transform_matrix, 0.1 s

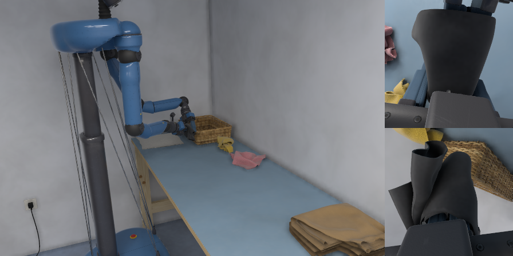R 498 52 168, 86 37 -34, -51 65 -57, 8. L 518 52 149, -7 -60 -80, -50 71 -49, 49. Base. Camera -389 -1885 788, 41 87 -28, 90 -44 -5
right matrix: -0.008 -0.506 0.862 0.498 -0.665 0.647 0.374 0.052 -0.747 -0.570 -0.342 0.168; gripper: 0.008
left matrix: -0.862 -0.503 -0.069 0.518 -0.368 0.713 -0.596 0.052 0.349 -0.489 -0.800 0.149; gripper: 0.049
base: 0.000 0.000 0.000

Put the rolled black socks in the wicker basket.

right matrix: 0.000 -0.507 0.862 0.494 -0.666 0.643 0.379 0.049 -0.746 -0.574 -0.337 0.171; gripper: 0.000
left matrix: -0.862 -0.503 -0.069 0.518 -0.371 0.717 -0.591 0.053 0.347 -0.483 -0.804 0.148; gripper: 0.046
